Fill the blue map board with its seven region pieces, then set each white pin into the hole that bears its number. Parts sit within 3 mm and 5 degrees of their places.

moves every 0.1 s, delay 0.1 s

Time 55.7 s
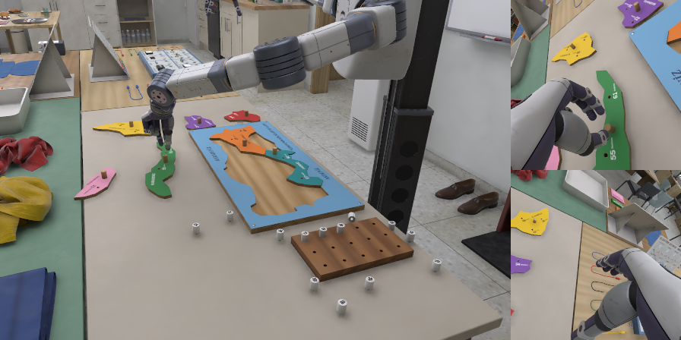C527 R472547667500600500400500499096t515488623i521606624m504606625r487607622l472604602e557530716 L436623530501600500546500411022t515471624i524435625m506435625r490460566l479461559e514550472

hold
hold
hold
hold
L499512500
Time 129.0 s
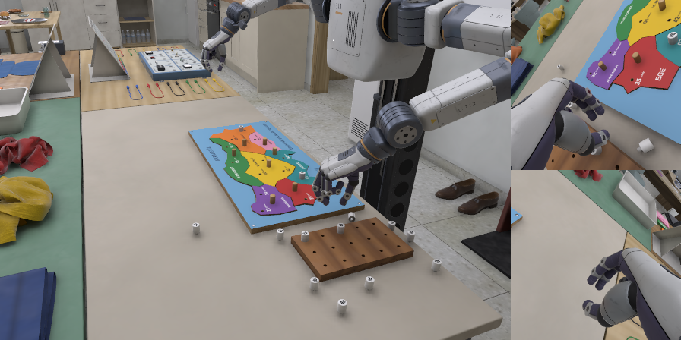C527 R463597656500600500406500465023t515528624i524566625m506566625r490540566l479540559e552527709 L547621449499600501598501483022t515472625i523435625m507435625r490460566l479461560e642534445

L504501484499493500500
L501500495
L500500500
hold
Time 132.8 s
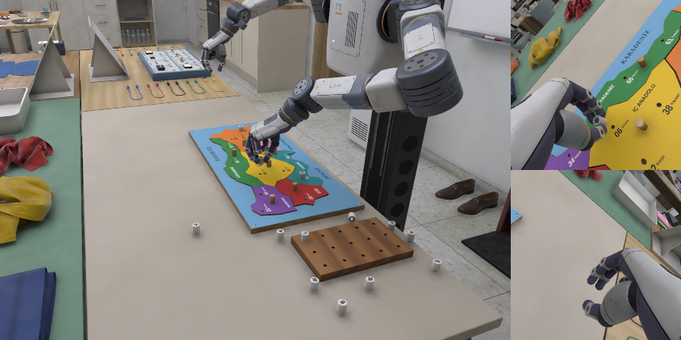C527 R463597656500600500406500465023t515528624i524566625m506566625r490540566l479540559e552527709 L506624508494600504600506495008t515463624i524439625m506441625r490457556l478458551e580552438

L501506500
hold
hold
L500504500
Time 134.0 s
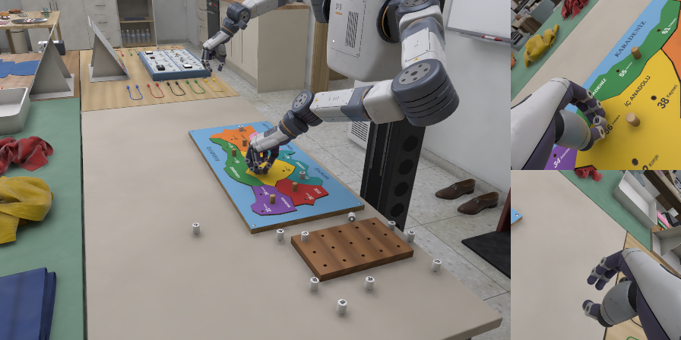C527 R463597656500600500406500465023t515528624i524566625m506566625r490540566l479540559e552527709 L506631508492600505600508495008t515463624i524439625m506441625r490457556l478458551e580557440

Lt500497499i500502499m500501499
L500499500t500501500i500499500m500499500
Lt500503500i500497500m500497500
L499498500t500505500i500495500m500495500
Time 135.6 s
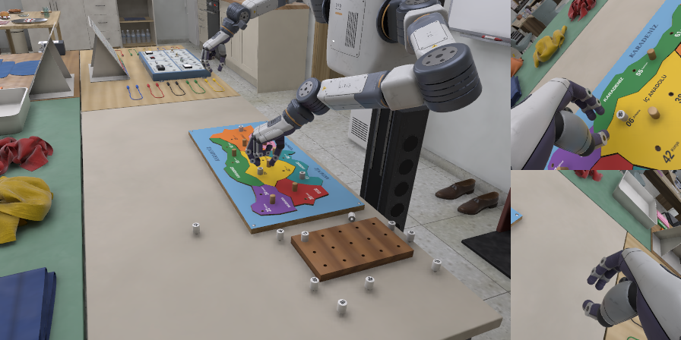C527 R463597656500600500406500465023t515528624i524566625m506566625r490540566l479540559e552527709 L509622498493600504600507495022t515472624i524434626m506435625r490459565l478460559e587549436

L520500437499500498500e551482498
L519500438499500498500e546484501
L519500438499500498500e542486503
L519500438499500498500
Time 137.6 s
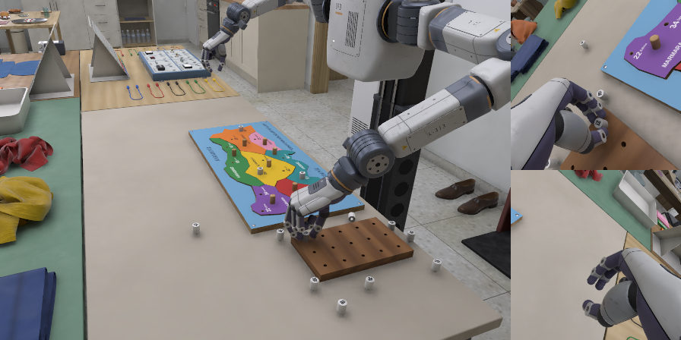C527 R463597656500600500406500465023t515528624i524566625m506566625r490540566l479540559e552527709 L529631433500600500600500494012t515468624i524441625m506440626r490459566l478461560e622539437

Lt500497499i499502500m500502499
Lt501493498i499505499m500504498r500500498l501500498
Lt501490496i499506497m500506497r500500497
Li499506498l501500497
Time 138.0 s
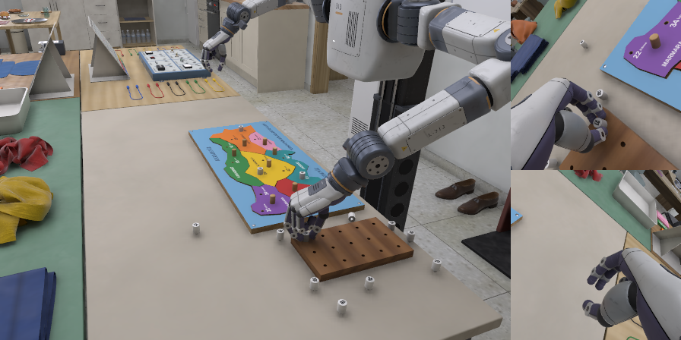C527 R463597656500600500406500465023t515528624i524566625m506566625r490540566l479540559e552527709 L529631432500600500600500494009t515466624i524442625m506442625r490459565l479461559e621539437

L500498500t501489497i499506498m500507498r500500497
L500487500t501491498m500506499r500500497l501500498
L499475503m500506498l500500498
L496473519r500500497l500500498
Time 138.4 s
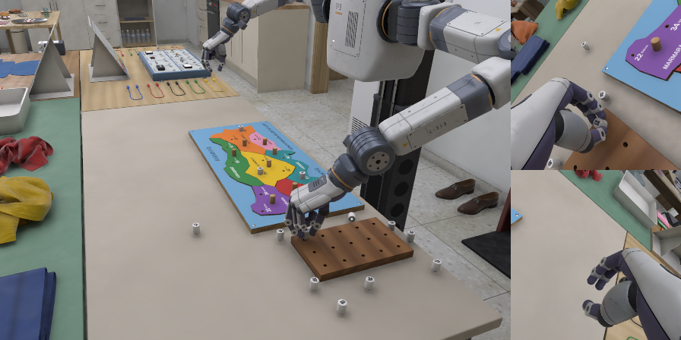C527 R463597656500600500406500465023t515528624i524566625m506566625r490540566l479540559e552527709 L529628432500600500600500494008t515466624i524443625m506442626r490460561l479460556e622538437

L493479537t501491498i499504499m500504498l500500498
L489488551t500492497i499503499r500499497l500499498
L487496557l500499498
L486500561501500499500t500494498m499503498l500499498
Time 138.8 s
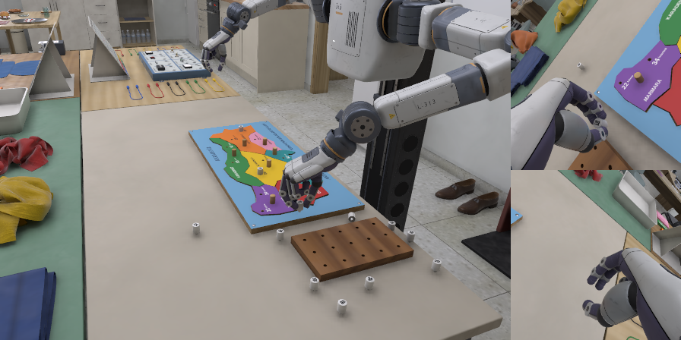C527 R463597656500600500406500465023t515528624i524566625m506566625r490540566l479540559e552527709 L525620449500600500600500494009t515466624i524443625m507442625r490459558l479460553e625538437

L487501560r499499499e471502492
L487500561t501491498i499504499m499504498r499499499l500499499e465502493
L487499559t501488497i499505498m500505498
L487500561501500500500r500499499l500499499
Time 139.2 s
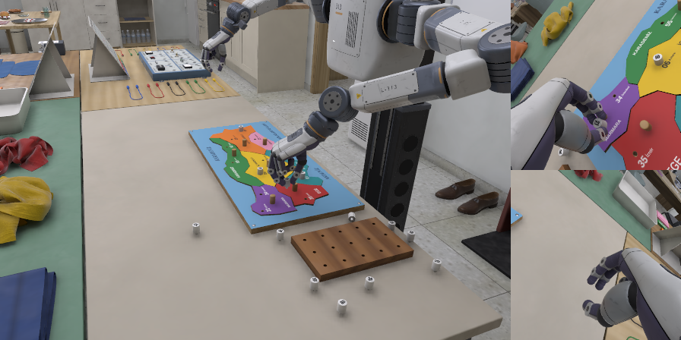C527 R463597656500600500406500465023t515528624i524566625m506566625r490540566l479540559e552527709 L520620476501600500600499494009t515466624i523443625m506443625r490458557l478459552e613539435

L487500560i499506498r500499499
L487500560t501490497i499505498e442515505
L487500560t501491497e437515510
L487500561t500492497m500505498
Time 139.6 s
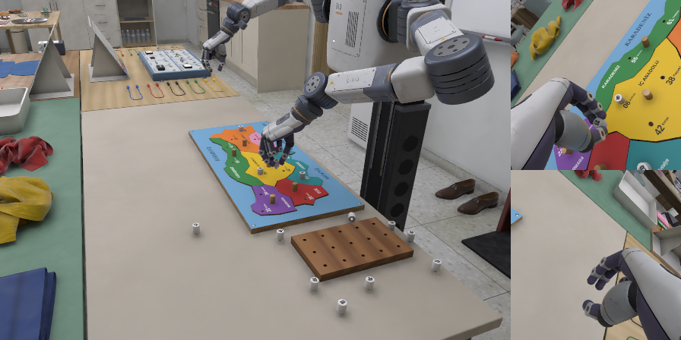C527 R463597656500600500406500465023t515528624i524566625m506566625r490540566l479540559e552527709 L515620502501600501600499494008t515466624i524443625m506442625r490457556l478458551e591544435

L487500560i499504499
L487500561501500500500e436520530
L487500560t501490497i499505499e439519536
L487500560t501489497i499506498e442518542
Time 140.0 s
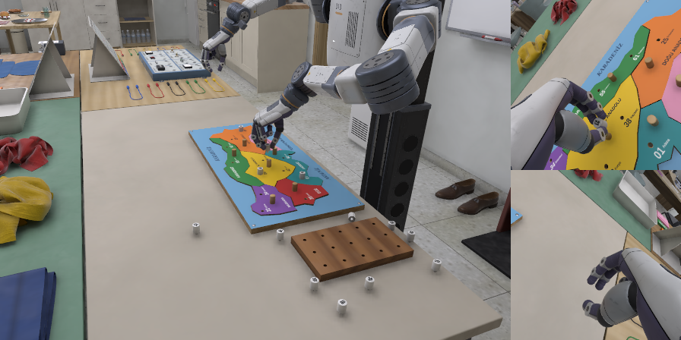C527 R463597656500600500406500465023t515528624i524566625m506566625r490540566l479540559e552527709 L510620528501600502600500494009t515466624i523443625m506442625r490457556l478458551e563553445

L488500560e447518547
L488500561e452517551
L488500560e459515553
L489502554t500493498i499503499m500504498e468513550
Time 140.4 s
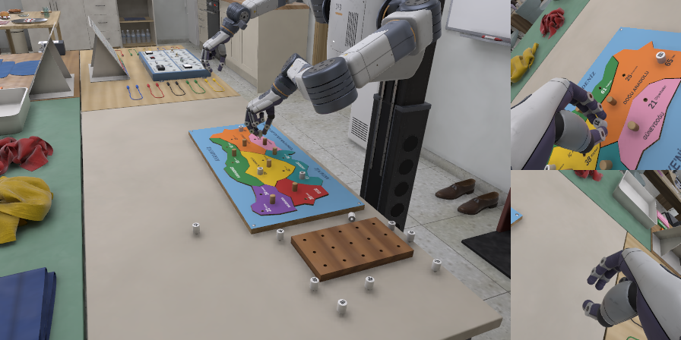C527 R463597656500600500406500465023t515528624i524566625m506566625r490540566l479540559e552527709 L505620554501600502600499494008t515466624i524444625m506442625r490457556l478458551e540561466

L490505545501500500500t500495499m500503499e477510543
L494513527r500500501l501500501e490512527
L498519511i500503499l501501501e499512512
L500514502t501493498
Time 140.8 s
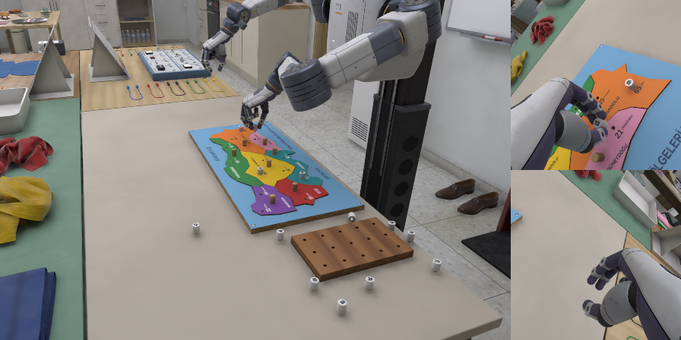C527 R463597656500600500406500465023t515528624i524566625m506566625r490540566l479540559e552527709 L502624571501600502600499494009t515467624i523443625m507442625r490457557l478458551e530566484

hold
Lt501494498i499502499
Lt500495499
L500501499r500500501l500500501
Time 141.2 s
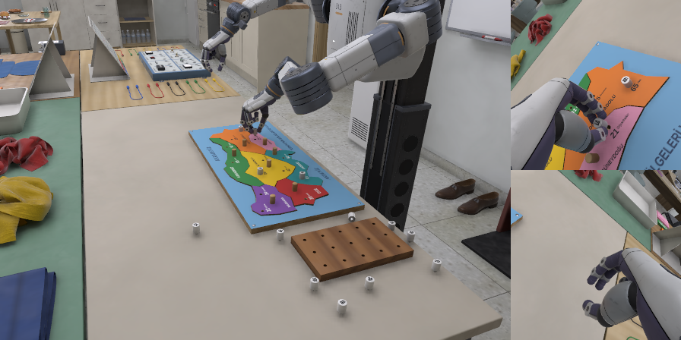C527 R463597656500600500406500465023t515528624i524566625m506566625r490540566l479540559e552527709 L502626571501600503600499494009t515466624i524443625m507442625r490457557l479459552e531568485

L501504500499500502500t500494498i499503499
L502508500499500503500t501493498
L502511501499500502500r500500499l500500499
L500511500i500504499m499504498
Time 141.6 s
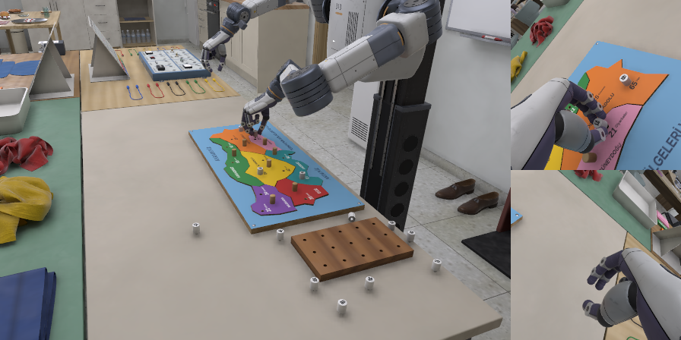C527 R463597656500600500406500465023t515528624i524566625m506566625r490540566l479540559e552527709 L502629571498600502600502494009t515466624i524443625m507442625r490457558l478459553e531569485

L500507500t500492498r500500498
Ll500499499
Lt500491498i499504499m500504499r500499499
hold
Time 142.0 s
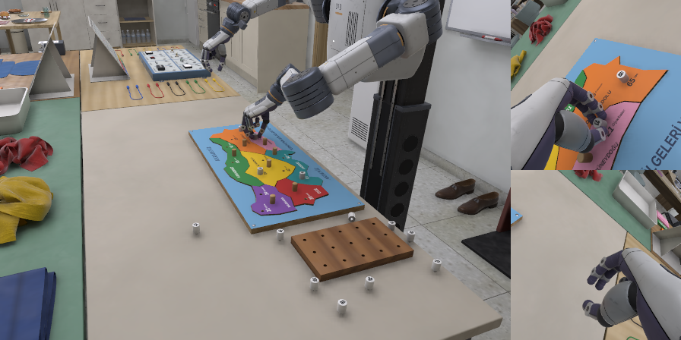C527 R463597656500600500406500465023t515528624i524566625m506566625r490540566l479540559e552527709 L503631571498600501600502494008t515466624i524443625m506442625r490458556l478458551e532571486

Lt500494498i499503499m500503499
L500499500t500498499i500501499m500502499r500501500
Lt500501500i500499500m500499500
L500499500t500503500i500497500m500497500
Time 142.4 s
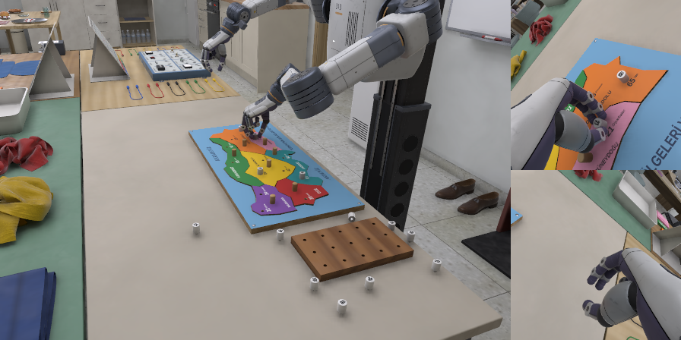C527 R463597656500600500406500465023t515528624i524566625m506566625r490540566l479540559e552527709 L503631571498600501600502494009t515467624i524443625m506442626r490457556l478458551e532571486

L500498500t500505500i500495500m500495499
L500494500t500507500i500491500m500493499r500501504l500501501
L500490500t500503500i500493500l501503504
Lm500497500r500501507l501502506
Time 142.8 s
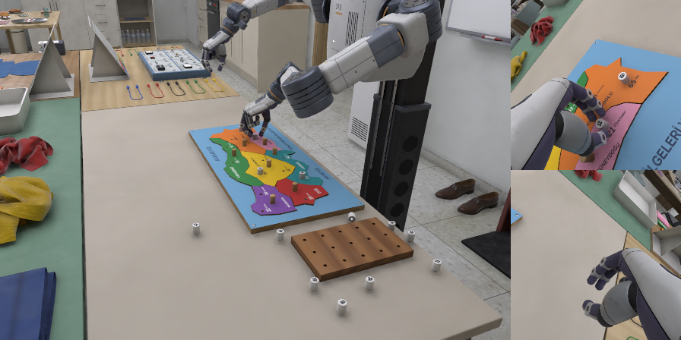C527 R463597656500600500406500465023t515528624i524566625m506566625r490540566l479540559e552527709 L503629571498600501600502494021t515472624i524436625m506436625r490459558l478458552e532570486

L500498500i499499500r500501505l501501504
Lr500501505l500500502
Lr500500502l500500502
L500498499t500499500m500499500r500500502l500501503
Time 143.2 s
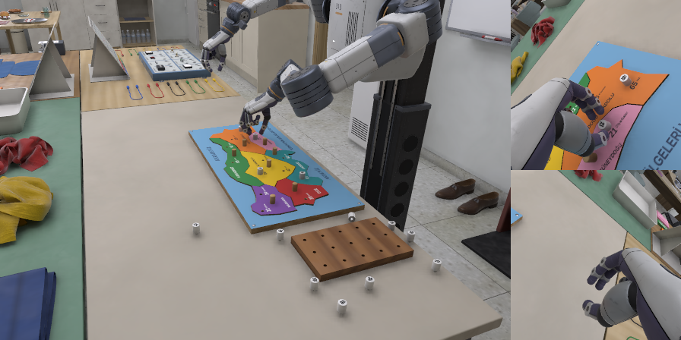C527 R463597656500600500406500465023t515528624i524566625m506566625r490540566l479540559e552527709 L503628571498600501600502494023t515472624i524434625m506434625r490460565l478460557e531569485

L500488494t500495499i500502500m500501500r499500500l501500502
L501478485500499500500t500501500i501500500m500499500r500500501l500500502e501485486
L504483465500498500500t500497500i500502500m500502500r499500500l501500500e511482468
L507494446500498500500t500502500i500500501m500501500r500500501l500500501e526484451
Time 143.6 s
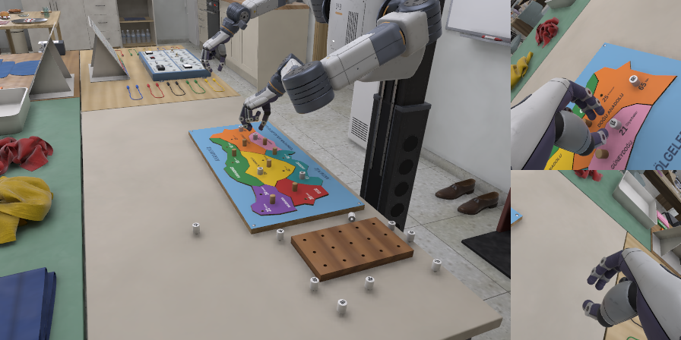C527 R463597656500600500406500465023t515528624i524566625m506566625r490540566l479540559e552527709 L503622566498600501600502495021t515470624i524435625m506434625r490460566l479461559e531566482

L508500436500497499500t500501500i499500500e537485444
L508500435500497499500e543484447
L508500435500497500500i500500499e549482450
L508500436499497500500e553482455
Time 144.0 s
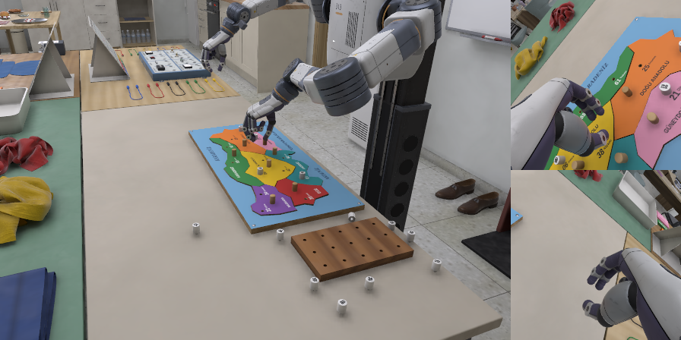C527 R463597655500600500406500465023t515528624i524566625m506566625r490540566l479540559e552527709 L506621539498600501600502499021t515471624i523435625m506435625r490460566l479461560e545559460

L507500436499497499500e556480460
L508501436500497499500e558479467
L508500435500497500500e559478473
L508500436500497500500
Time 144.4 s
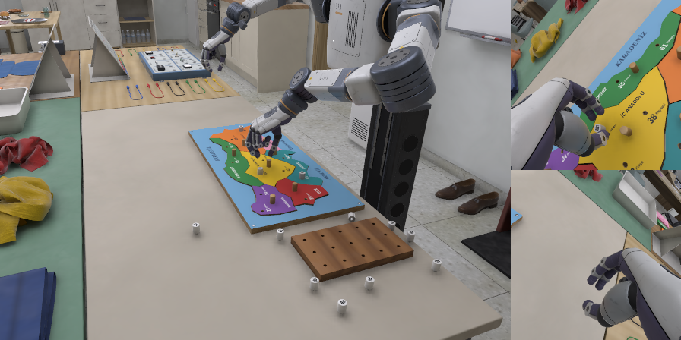C527 R463597656500600500406500465023t515528624i524566625m506566625r490540566l479540559e552527709 L508621511499600501600501504021t515471624i524435625m506435625r490460566l479461560e569551442

L507500436500497499500
L507500436500497499500
L507500436500497500500
L508501436500497500500
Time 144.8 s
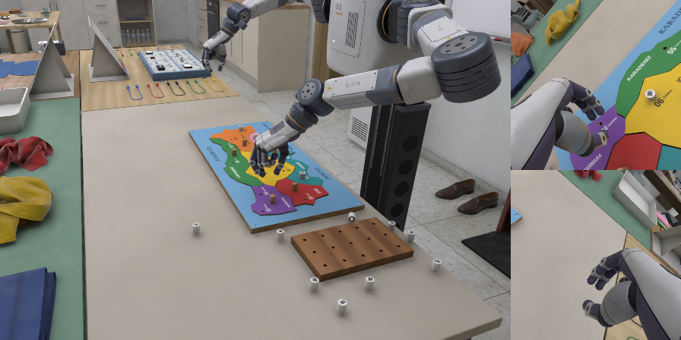C527 R463597656500600500406500465023t515528624i524566625m506566625r490540566l479540559e552527709 L511621483499600501600501508021t515471624i524435625m506435625r490460566l479461560e593544435

L508500435499497500500e535488500
L508500436499497500500e526490502
L507500436500497500500
L507502439500497499500
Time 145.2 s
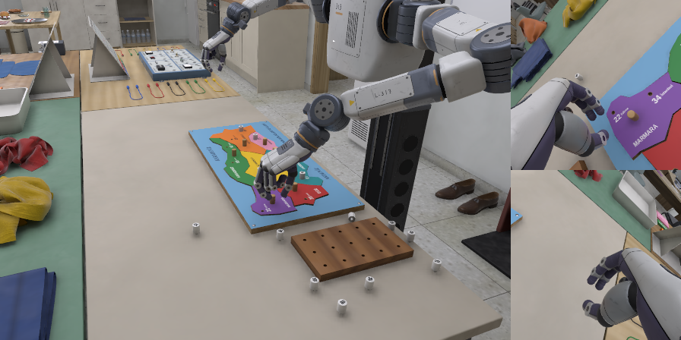C527 R463597656500600500406500465023t515528624i524566625m506566625r490540566l479540559e552527709 L514622455499600500599500513021t515471624i524435625m506435625r490460566l479461560e609539435

L505506455
L503510473499499500500
L502508488
hold
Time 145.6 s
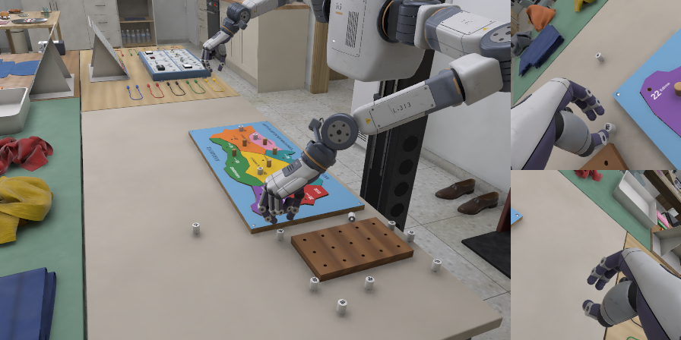C527 R463597656500600500406500465023t515528624i524566625m506566625r490540566l479540559e552527709 L516625438500600500599500515021t515471624i524435625m506435625r490460566l479461560e613538435

L500500500
hold
L500502500
L500510501
L500518501t500496500i500503500m500504500
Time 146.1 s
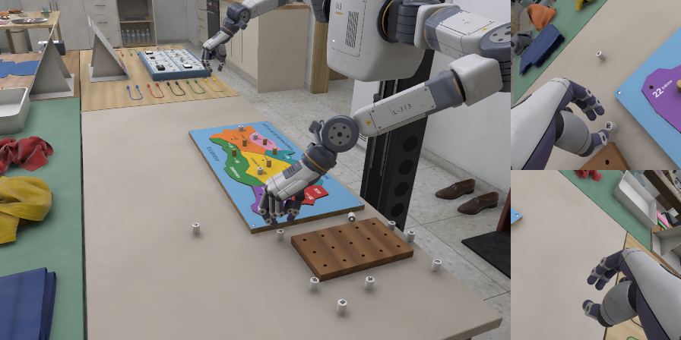C527 R463597656500600500406500465023t515528624i524566625m506566625r490540566l479540559e552527709 L516625438500600500599500515021t515471624i524435625m506435625r490460566l479461560e613539435

L499521500
L499518500i500503500m500504500
L500511500t500497500i500504500m500504500
Lt500497500
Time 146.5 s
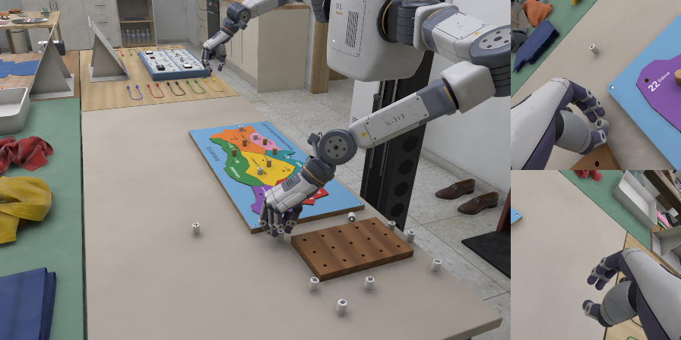C527 R463597656500600500406500465023t515528624i524566625m506566625r490540566l479540559e552527709 L516633438500600500599500515015t515468624i524438625m506439625r490460566l479461560e609541435

Li500504500
Lt500497499i500500499r500500499l500500499
Lt501492498i499502499m500503499r500500497l500500497
Lt501489496i499504498m500505497l501500497
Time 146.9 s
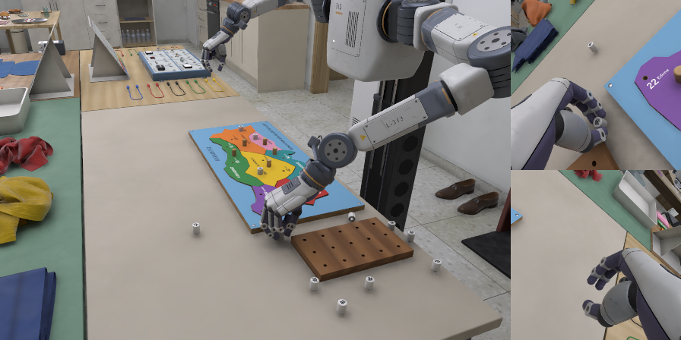C527 R463597656500600500406500465023t515528624i524566625m506566625r490540566l479540559e552527709 L516634438500600500599500515011t515467624i524441625m506441625r490460566l478461560e609541435

L500497500r500500497
L500485500t501490497i499506498m500506497r500500497l501499497
L500471503m500505498
L499468517r500500497
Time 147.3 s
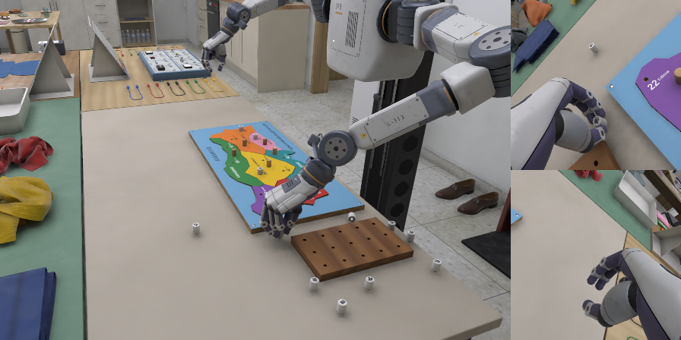C527 R463597656500600500406500465023t515528624i524566625m506566625r490540566l479540559e552527709 L516631438500600500599500515008t515464623i524440625m506442624r490460563l479461556e610540435

L497473534501500499500r500500497l500500498
L494485550e492497498
L493495561t500491497r500499497l500500498e482499497
L493499566
